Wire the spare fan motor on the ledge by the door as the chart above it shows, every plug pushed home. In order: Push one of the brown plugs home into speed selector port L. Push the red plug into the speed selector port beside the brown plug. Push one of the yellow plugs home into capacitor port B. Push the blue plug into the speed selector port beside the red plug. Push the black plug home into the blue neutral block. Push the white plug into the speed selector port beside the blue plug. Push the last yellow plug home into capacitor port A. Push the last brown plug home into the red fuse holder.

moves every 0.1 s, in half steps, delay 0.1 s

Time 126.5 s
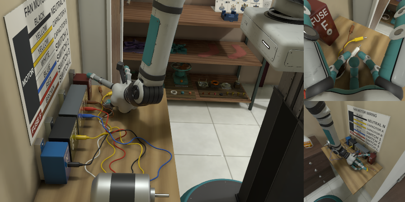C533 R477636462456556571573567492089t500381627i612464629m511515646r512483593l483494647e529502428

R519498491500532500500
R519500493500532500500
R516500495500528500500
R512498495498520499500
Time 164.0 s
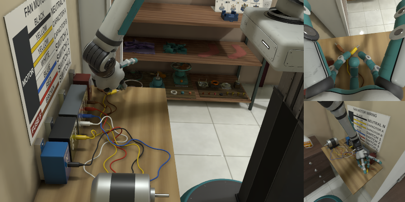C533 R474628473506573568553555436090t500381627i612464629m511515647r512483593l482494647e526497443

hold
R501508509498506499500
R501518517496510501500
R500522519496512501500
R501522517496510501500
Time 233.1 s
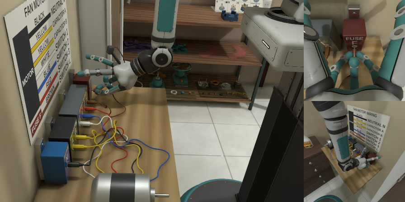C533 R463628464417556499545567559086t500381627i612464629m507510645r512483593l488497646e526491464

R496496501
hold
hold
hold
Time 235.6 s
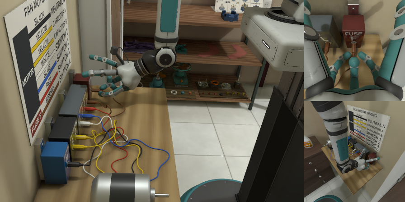C533 R466628465417556499544567560090t500381627i612464629m511515646r512483593l482495646e526491465

hold
R502498501
hold
Rm496495500l506501500
hold
Rl506502500
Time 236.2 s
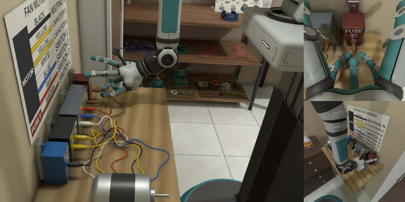C533 R467628465417556498544567560089t500381627i612464629m511514646r512483593l483495646e526492466

Rm496495500l506502500
Rm496495499l506502499
Rm496495499l506502498
hold
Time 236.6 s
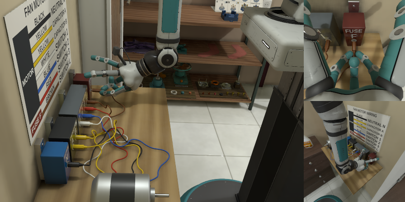C533 R467628465417556498544567560084t500381627i612464629m506509647r512483593l490497647e526492466

Rm496494498l508503497
Rm495493496
Rm494492495l508503496
Rm492491493l511504494
Rm491492493l511505493
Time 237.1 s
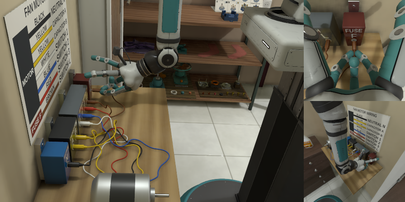C533 R468628465417556498544567560083t500381627i612464629m506507647r512483593l492497647e526492466

Rm490492493
hold
R496498501
R492496500
R487496500
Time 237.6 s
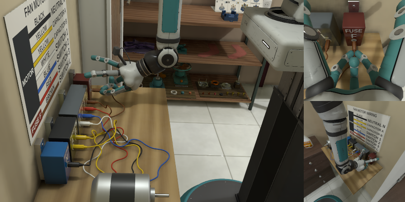C533 R467628465417556498544567560083t500381627i612464629m505507647r512483593l492497647e526492466

R485496500
R483496501m499496497l505500496
R479496500m500494497l507499496
R477496501m500492496l509499495
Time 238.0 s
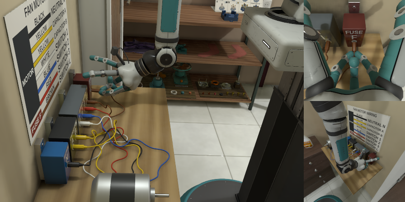C533 R466628465418557498544567560083t500381627i612464629m504508647r512483593l491498647e526492465

R481498500m498489494l512500493
Rm496488493l511501494
Rl510501495
hold
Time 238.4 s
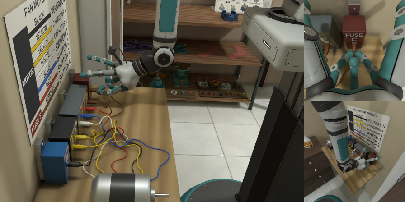C533 R465628464418557498545567560083t500381627i612464629m506507646r512483593l492496646e526492465

hold
Rm503505501l494498501
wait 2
Rm506503500l495496500
Rm506503500l495497500
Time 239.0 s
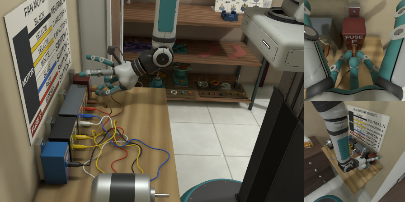C533 R463628465417556498544567560087t500381627i612464629m509511647r512483593l487495647e526492465

R504496501m503503500l494498500
Rm500503500l497500500
Rl500502500
Rm498501500l501502500
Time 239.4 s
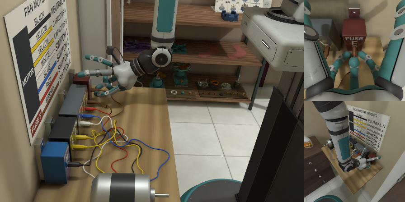C533 R462628464417556498544567560090t500381627i612464629m513514647r512483593l482492646e526492465

hold
hold
R506488502
R514476502
R531458501
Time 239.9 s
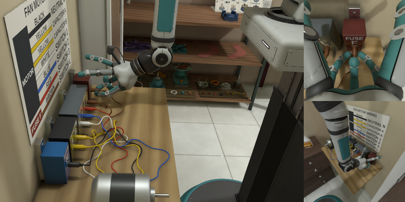C533 R463627464417556498544567560090t500381627i612464629m511515647r512483593l483494646e527491465

R545442497
R549434476
R549432450
R545438430
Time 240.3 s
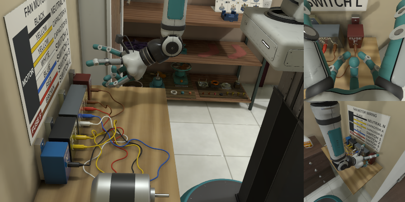C533 R470618464417556498544567560090t500381627i612464629m511515647r512483593l483494646e533479463

R540444420
R534446416
R534446416
R534446416
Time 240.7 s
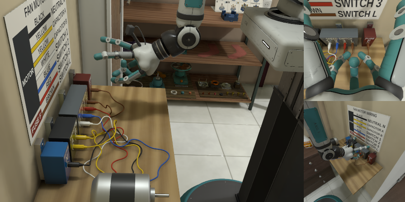C533 R480603445417556498544567560090t500381627i612464629m511515647r512483593l483494646e544467449

R534448418498498499500
R530454430
R524462443
R517472459500500500500
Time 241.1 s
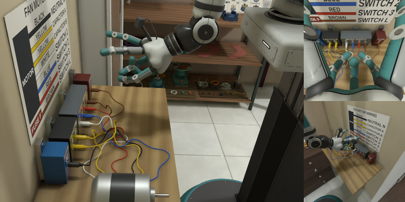C533 R487592427417556498544567560090t500381627i612464629m511515647r512483593l483494646e559457438

R512482474
R505490489
R503496499
hold
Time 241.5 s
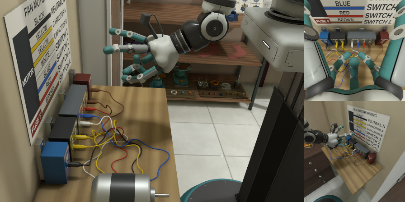C533 R489588420417556498544567560090t500381627i612464629m511515647r512483593l483494646e564455436

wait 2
Rt500515512i495501504m504505500r498503510l494498500
Rt500519515i488503509m504506501r498503511l493498501
Rt500519514i488503509m508511505r498504511l487496505
Rt500516509i488504508m508511504r497504510l487496504
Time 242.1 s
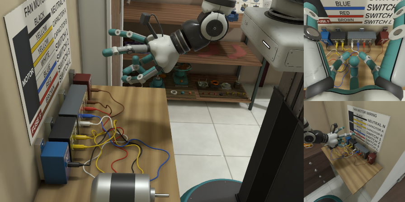C533 R489588420417556498544567560084t500392637i608465632m513518647r511485600l479493646e565455436

Rt500508505i489504507m508511504r497505511l487496504
Ri490504506m508511503r496505510l487496503
Ri491503505m509511502r496505510l487496502
Ri491503505m509512502r496506510l486496502
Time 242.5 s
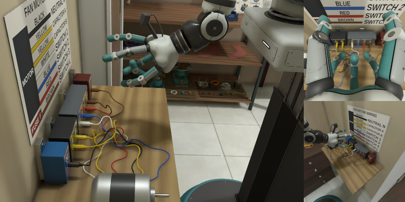C533 R489588420417556498544567560080t500406645i596469641m521529651r508489610l466489651e564455436

Rm509512501r495506510l486496501
Rm508512500r495507509l486495500
Rm508512500r495507509l486495500
Rm509512499r495508509l486495499
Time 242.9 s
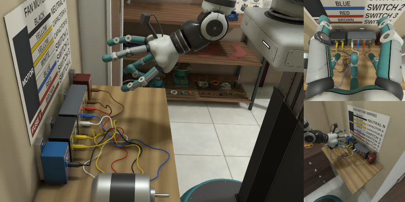C533 R489588420417556498544567560086t500406646i587472646m531543654r503495622l450484653e564455436

Rm509512498r494508508l486495498
Rm509512498r494508508l486496498
Rm509512497r494509508l486496497
Rm508511496r494509507l486496496
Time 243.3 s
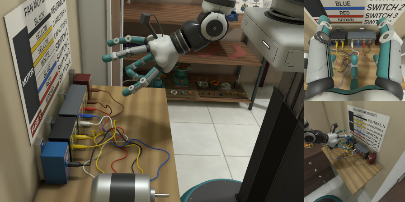C533 R489588420417556498544567560096t500406646i586472647m541556653r497504632l434478652e564455436

Rm506508497r493509507l488496496
Rm505507496r493509506l490497496
Rm504505497r493510506
Rt500501500r493510505
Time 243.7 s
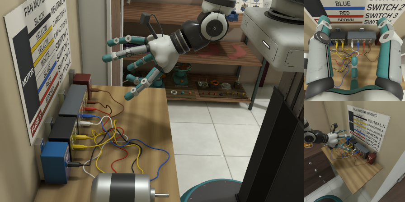C533 R489588420417556498544567560117t500406646i586472647m550569649r489515641l417473648e564455436

Rr492510504
Rt500502500r492511504
Rt500502500r492511503
Rr492511503
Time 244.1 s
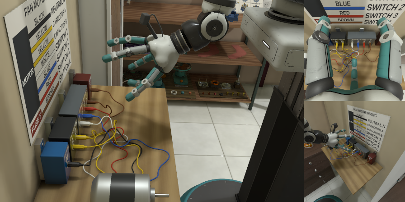C533 R489588420417556498544567560128t500407646i586472647m553572647r480527647l414473646e564455436

Rt500502500r492511502
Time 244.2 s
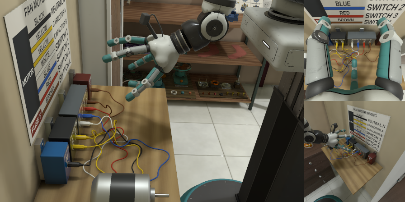C533 R489588420417556498544567560130t500408646i586472647m553573646r478530648l414473646e564455436

Rr492511501
Rr492511501
Rr492512500
Rr492512499
Rr492512499
Rr491511498
Rr493509498
Rr494507499
Rr496505499
Rr497504500
Rr497504500
hold
Rr497504499
Rr497504499
Rr497505499
hold
Rr498502499
done
